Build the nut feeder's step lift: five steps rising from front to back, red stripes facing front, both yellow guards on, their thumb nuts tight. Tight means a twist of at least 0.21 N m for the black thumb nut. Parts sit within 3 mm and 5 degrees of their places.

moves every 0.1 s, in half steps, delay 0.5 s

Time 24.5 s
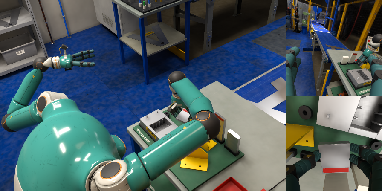C540 R522740488514598513419504559051t500467645i512535646m488535647e533675410 L420688542598506519520480404126t500575645i512426647m488426647e325733488

R489466473544446489500e521520384
R489466470544446492500e512520380
R487462469544448496500e502516383
R487462469539452500500
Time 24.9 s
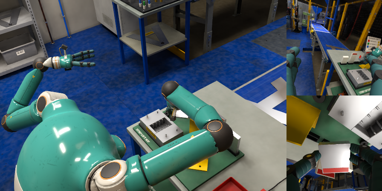C540 R520731485521587544404510527051t500467645i512535646m488535647e539670395 L420688542598506519520480404126t500575645i512426647m488426647e325733488

R491468474529464503500
R494474484519478504500
R497484493511490502500
R499492497504496501500
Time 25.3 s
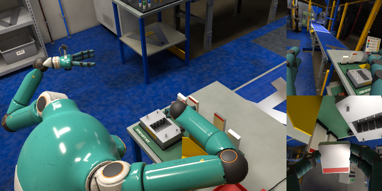C540 R517723480503566575402515491051t500467645i512535646m488535647e543674370 L420688541598506519520480404126t500575645i512426647m488426647e325733488

R499496497502498501500
hold
R500498500
hold
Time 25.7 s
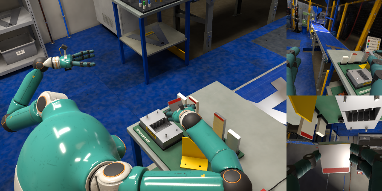C540 R514716475483550585406518471051t500467645i512535646m488535647e542674354 L420688541598506519520480404126t500575645i512426647m488426647e325733488

L500496500t500496500i500504500m500504500
L500476500499500502500t500488500i500512500m500512500
L500452500498502503500t500488500i500512500m500512500
L500426500494502505500t500490500i500511500m500511500
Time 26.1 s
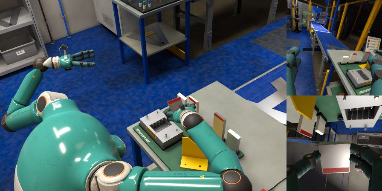C540 R514716475482549585406517470051t500467645i512535646m488535647e541674353 L420688541598506519520480404126t500575645i512426647m488426647e325733488

L503408499493504507500t500493500i500511500m500511500
L518408488490506510500t500495500i500511500m500511500e485396558
L535420473489506512500t500495500i500511500m500511500
L557452456489506512500t500494500i500511500m500511500
L573482443487506513500t500492500i500511500m500511500
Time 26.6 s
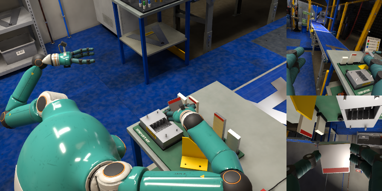C540 R514716475482549585406517470051t500467645i512535646m488535647e541674353 L420682541598508518519479404111t500565646i512437647m488437647e324728492

L580502436487506513500t500491500i500511500m500511500
L581510434488508511500t500491500i500512500m500512500e517426531
L580512436489508512500t500491500i500512500m500512500
L580512436488508514500t500491500i500512500m500512500
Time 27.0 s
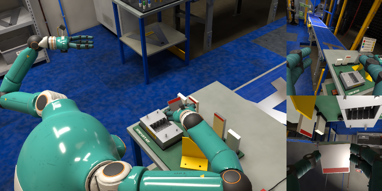C540 R514716475482549585406517470051t500467645i512535646m488535647e541674353 L423663539598517514518474405090t500557646i512449647m488449647e321706504

L581512434487508513500t500492500i500506500m500506500
L580512436488506511500t500489500i500506500m500506500e576442562
L580514436489506512500t500488500
L580512436489506512500t500495499i500502499m500502499
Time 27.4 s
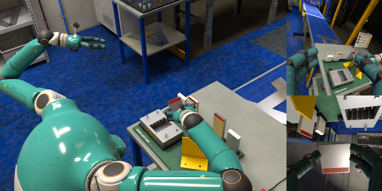C540 R514716475482549585406517470051t500467645i512535646m488535647e541674353 L440662526596528507517467407067t500547646i512463647m488463647e324689512

L581512434488506511500t500492498i500508498m500508498
L581512434489506509500t500495500i500501500m500501500
L580514436490506510500t500492498i500504499m500504499
L579516438492504509500t500499501i500497501m500497501
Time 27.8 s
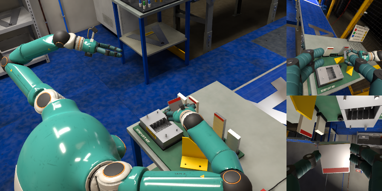C540 R514716475482549585406517470051t500467645i512535646m488535647e541674353 L458665511592538500516460410046t500536646i512473647m488473647e337674524

L572536440493504507500
L561558450494504505500t500502501
L539580468
L516596484e528502502
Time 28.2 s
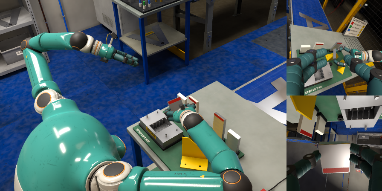C540 R514716475482549585406517470051t500467645i512535646m488535647e541674353 L476668497588546492516454413030t500526645i512479646m488479646e361662535

L504600491497502501500e518504502
L505592493e522506503
L515568496e532500500
L525542495e538496497
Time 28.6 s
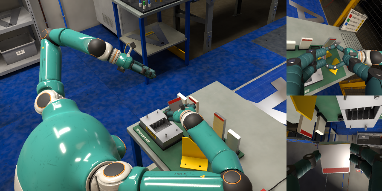C540 R514716475482549585406517470051t500467645i512535646m488535647e541674353 L493676485585551487517451415031t500525646i512477647m488477647e384655537

L519516496
hold
hold
hold
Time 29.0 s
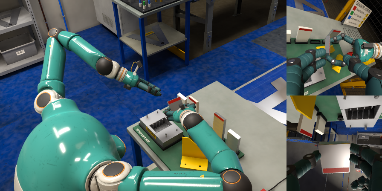C540 R514716475482549585406518470051t500467645i512535646m488535647e541674353 L496697482585551486517450415032t500525646i512476647m488476647e390656538

hold
hold
L519506508499500502500t500497499i500502499m500502499
L539512514498502503500t500488496i500509497m500509497
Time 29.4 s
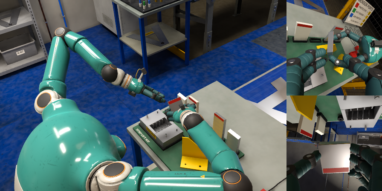C540 R514716475482549585406517470051t500467645i512535646m488535647e541674353 L500702482585551487517450415032t500525646i512476647m488476647e395655537

L546518514497502505500t500497499i500502499m500502499
L542518507498502503500t500489497i500509498m500509498
L533518501t500503502i500499502m500499502
L527516496t500496500i500503500m500503500
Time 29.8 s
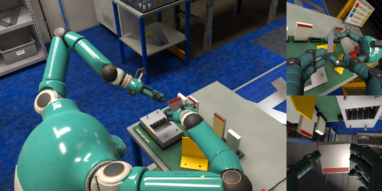C540 R514716475482549585406517470051t500467645i512535646m488535647e541674353 L500702482585551487517450415032t500525646i512476647m488476647e395655537

L516508499t500506502i500496501m500496501
L506502499
Li500497501m500497501
hold
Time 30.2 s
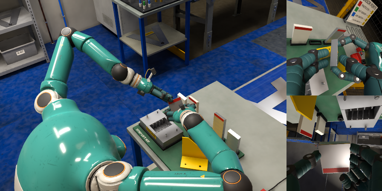C540 R514716475482549585406517470051t500467645i512535646m488535647e541674353 L509706484583553484517449416015t500516643i512483645m488483645e402655537

hold
L501502498
L502502497
L502502497
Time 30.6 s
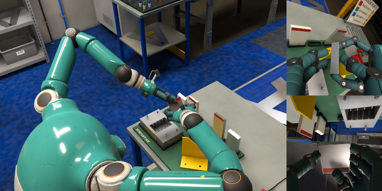C540 R514716475482549585406517470051t500467645i512535646m488535647e541674353 L512708484583553484517449416023t500520645i512481646m488481646e406656536

hold
L500500500
hold
Lt500497500i500504500m500504500
Lt500496500i500505500m500505500
